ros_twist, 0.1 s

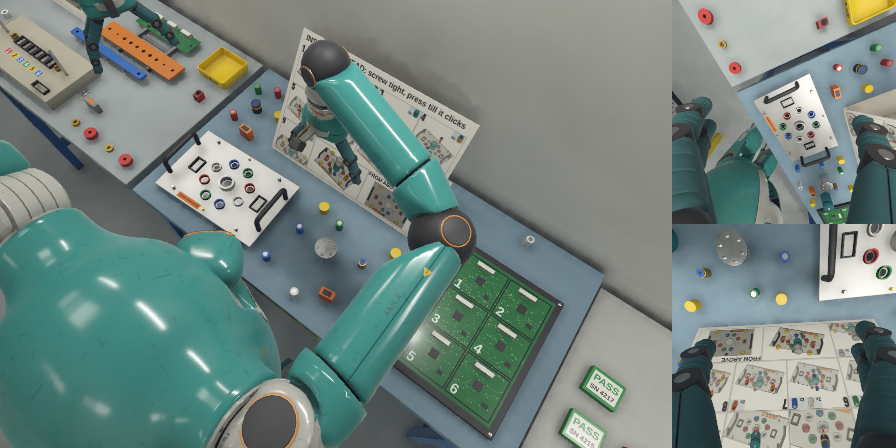R 441 21 202, 0 0 -100, 0 100 0, 126, tips 0 -75 146, 12 74 147, -12 74 147. L 359 418 299, 0 0 -100, 89 -45 0, 126, tips 0 75 145, 12 -74 147, -12 -74 147. Base. Camera 66 -268 897, 36 24 -90, 60 -80 2

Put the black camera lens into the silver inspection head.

right_twist: {linear: {x: 0.000, y: 0.000, z: 0.000}, angular: {x: 0.00, y: 0.00, z: 0.00}}
right_gripper: {position: 0.126}
right_thumb: {thumb_x: 0.000, thumb_y: 0.000, thumb_z: 0.000}
right_index: {index_x: 0.000, index_y: 0.000, index_z: 0.000}
right_middle: {middle_x: 0.000, middle_y: 0.000, middle_z: 0.000}
left_twist: {linear: {x: 0.000, y: 0.000, z: 0.000}, angular: {x: 0.00, y: 0.00, z: 0.00}}
left_gripper: {position: 0.126}
left_thumb: {thumb_x: 0.000, thumb_y: 0.000, thumb_z: 0.000}
left_index: {index_x: 0.000, index_y: 0.000, index_z: 0.000}
left_middle: {middle_x: 0.000, middle_y: 0.000, middle_z: 0.000}
cmd_vel: {linear: {x: 0.086, y: 0.031}, angular: {z: 0.05}}
